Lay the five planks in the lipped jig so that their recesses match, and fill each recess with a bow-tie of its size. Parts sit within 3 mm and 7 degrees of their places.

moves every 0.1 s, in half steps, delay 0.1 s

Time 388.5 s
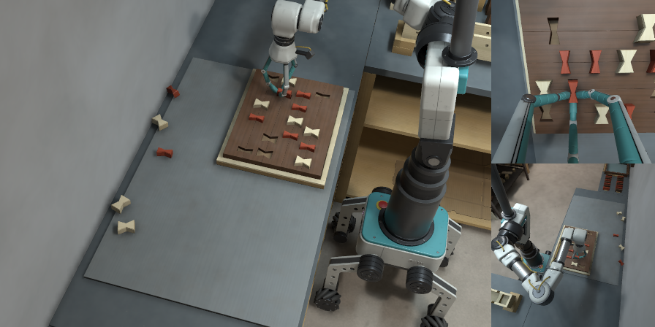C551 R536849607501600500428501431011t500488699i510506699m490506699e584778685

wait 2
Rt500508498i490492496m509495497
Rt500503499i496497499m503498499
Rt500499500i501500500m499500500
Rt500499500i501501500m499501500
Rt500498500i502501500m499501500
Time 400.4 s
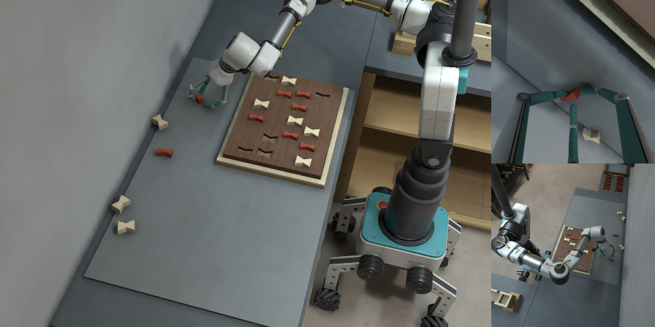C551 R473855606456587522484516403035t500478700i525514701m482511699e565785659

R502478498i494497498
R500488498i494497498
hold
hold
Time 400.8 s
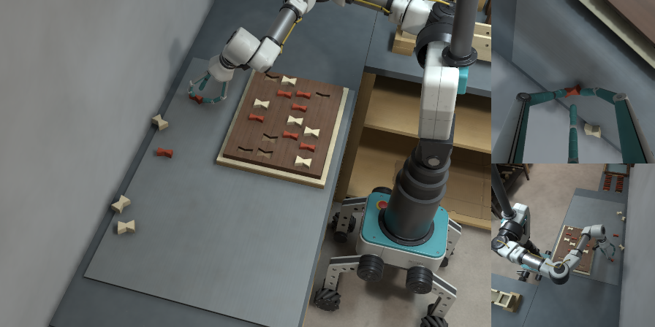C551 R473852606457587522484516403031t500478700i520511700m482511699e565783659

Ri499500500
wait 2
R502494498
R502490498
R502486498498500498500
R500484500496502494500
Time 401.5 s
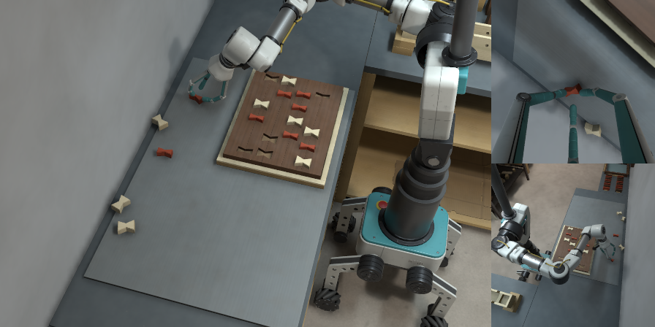C551 R473851606457587522484516403031t500478700i519511699m482511699e565783659

R498486502492502488500e498488494
R494490504486502480500
R494494506481504472500
R492496508479504468500
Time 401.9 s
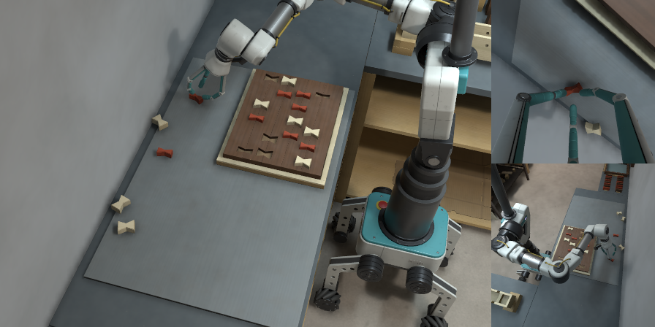C551 R473849607466593516484511402031t500478700i519511699m482511699e565781658

R494496506479504470500
R494498504481502474500
R498500502488502482500
R498504502494502488500
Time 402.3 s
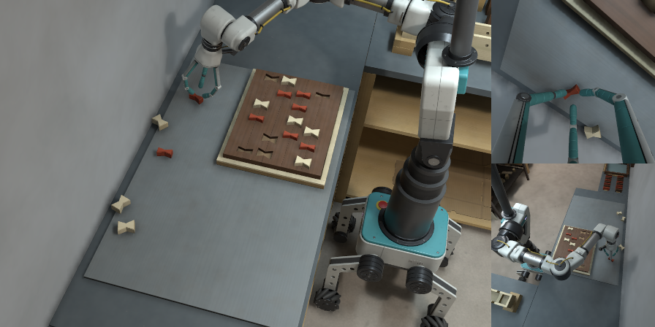C551 R472850607481598506483503402031t500478700i519511699m482511699e563781655

hold
R502502498
R502500498
hold
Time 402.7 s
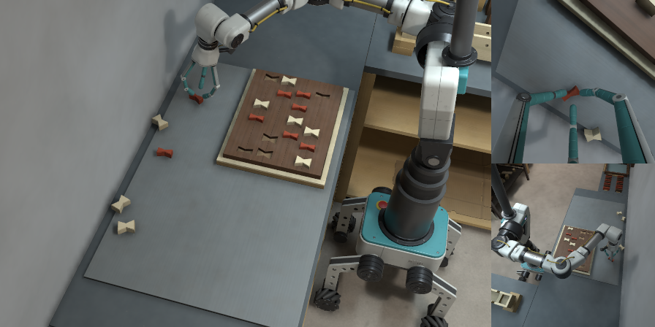C551 R472851607485599505482502402031t500478700i519511699m482511699e562782652

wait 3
R502498498500498500500
R502500498
R502510498
R502520498500498500500
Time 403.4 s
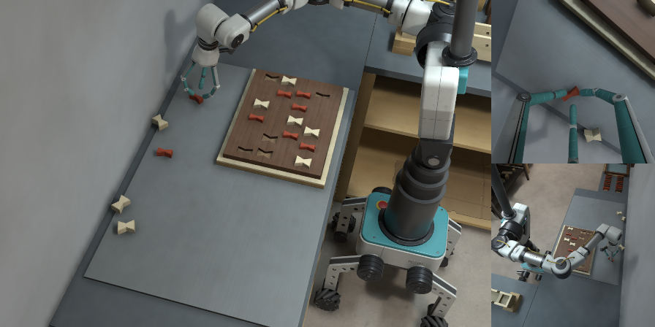C551 R472851607485599504483502401031t500478700i519511699m482511699e562782653

R502530498
R502532498t500503500i498499500m502498500
R502526498t500506500i496498500m504497500
R502516498i496498500
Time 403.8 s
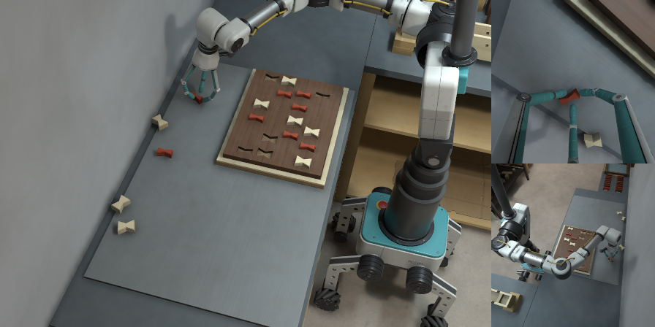C551 R472856607485599504484502401028t500480700i518510699m483510699e562785653

Rt500506500i496498500m504498500
Rt500506500i496497500m504498500
Rt500506500i496497500m504498500
Rt500506500i496497500m504498500
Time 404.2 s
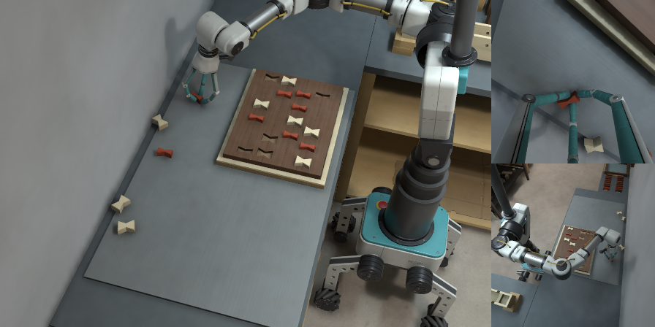C551 R472858607485599504484502401015t500488700i513508700m487507700e562786653

Rt500504498i496498498m504497498
Rt500507497i491495496m510494496
R500492498t500511495i486492494m515491494
R502482498
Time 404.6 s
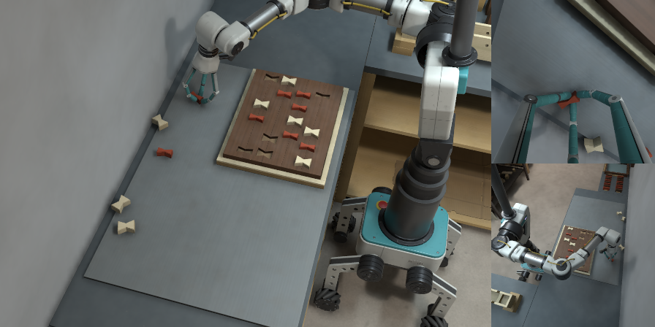C551 R472858607485599504484502401013t500489700i512507699m488507699e562786653

R502458498m513492494e498476496
R504436496m513491494
R508422488500498500500
R518422476500496500500
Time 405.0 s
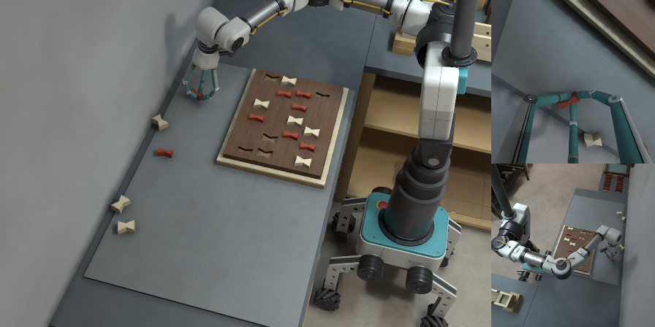C551 R472852607485599504484502401012t500490699i512507699m489507699e562782653

R533442449500490498500
R553464425500484498500
R570484397500480498500e498488490
R582492380500478500500
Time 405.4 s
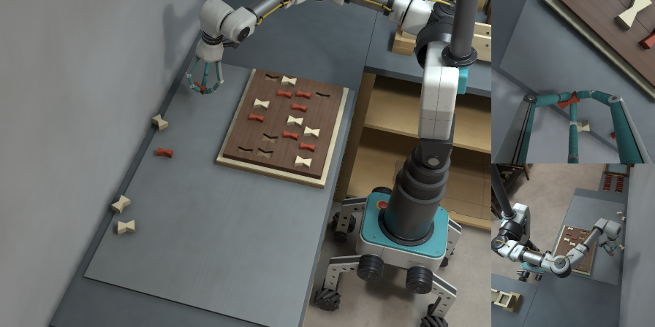C551 R477842600485599503489502401012t500490699i512507699m489507699e562777652

R588496372500476500500
R589498368500474500500
R587498370500474500500
R587498370500474500500e485496454
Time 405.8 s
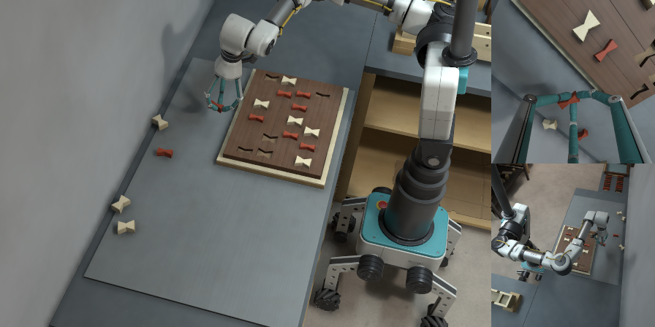C551 R493841576484599501505502400012t500490699i512507699m489507699e561776647

R586498374500476500500e485494448
R580500382498478500500e485496446
R564508407498482498500
R547514431498486498500
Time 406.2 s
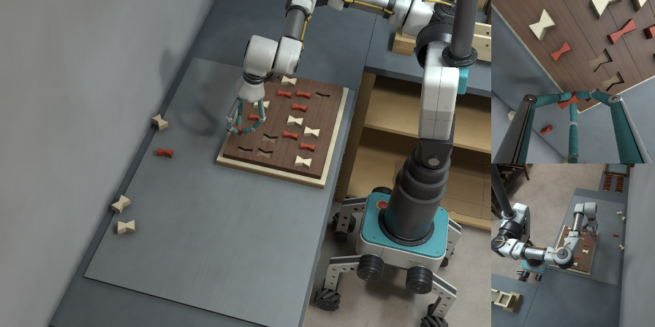C551 R506841558484599499517502402012t500490699i512507699m489507699e559775640

R527522461
R514524482500496500500
R506520494
R502514496
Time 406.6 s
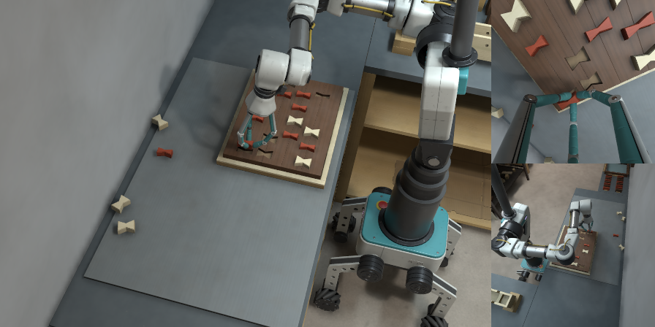C551 R512845549484599498524501403012t500490699i512507699m489507699e557777636

hold
hold
hold
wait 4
R500500500500500498500
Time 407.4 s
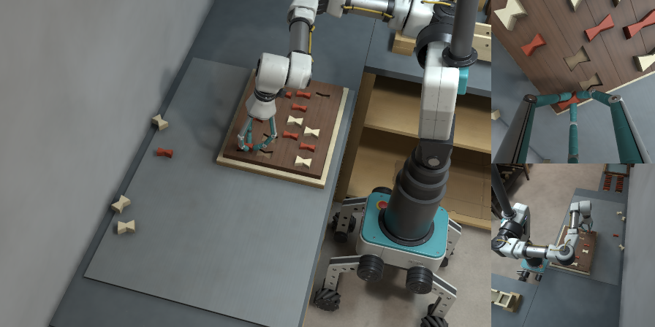C551 R512846548484599497524501403012t500490699i512507699m489507699e557778636

R498500500498502496500
R498506500
R498512498498502496500
R500514498
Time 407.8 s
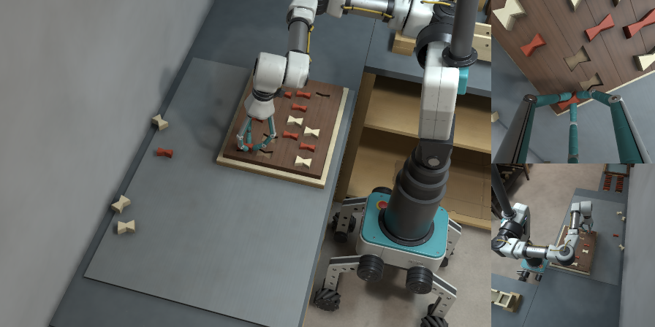C551 R512847549486599497523500403012t500490699i512507699m489507699e557778636

R500510498
R502506498t500509497i486492495m513490495
hold
hold
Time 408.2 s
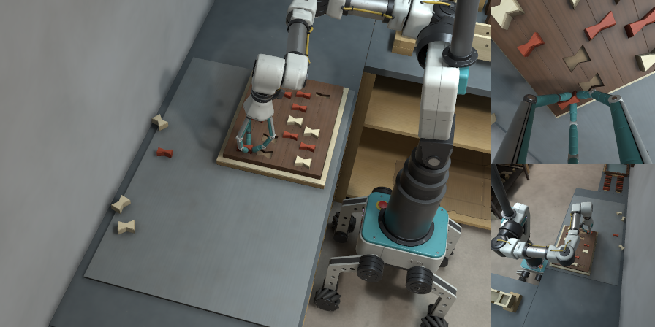C551 R512849549487599496523499403012t500490699i511507699m489507699e557780636

hold
hold
Rt500505499i493496498m507495498
Rt500501500i500500501m500500501
Rt500499500i501500500m499500500
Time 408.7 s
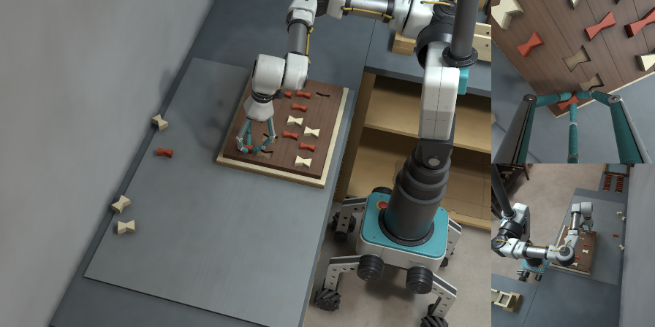C551 R512849549487599496523499403013t500489699i512507699m488507699e557780636

Rt500498500i501501500m499500500
Ri502501499m499500499
Rt500497500i502501500m498501500
Rt500494500i505502500m496502500
hold
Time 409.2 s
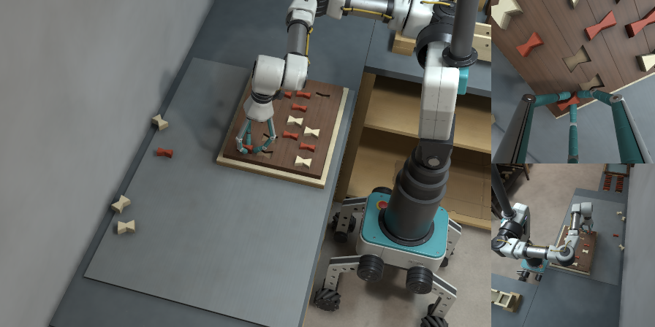C551 R512849549487599496523499403018t500486699i514508699m486508699e557780636

Ri504502501m498501500
Rt500499500i503502501
R502496498i503502501
R502490498i503502501
R500482498500502500500
